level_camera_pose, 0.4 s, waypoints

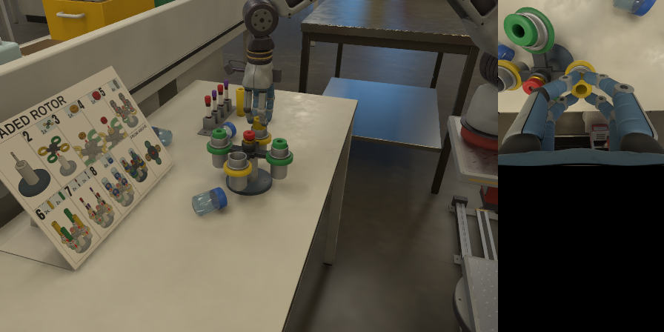R 26 455 975, 1 100 1, 30 -1 95, 2, tips 20 -7 146, 18 11 146, -18 13 146, -18 -12 145. Base. Camera 601, 0 52 85, 100 0 0
R506614494501600501530499595002t500500500i500500500m500500500r500500500 B500500500

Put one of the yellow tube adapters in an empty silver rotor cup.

R506617494500600501530499595000t499511495i500483492m500482492r500518492
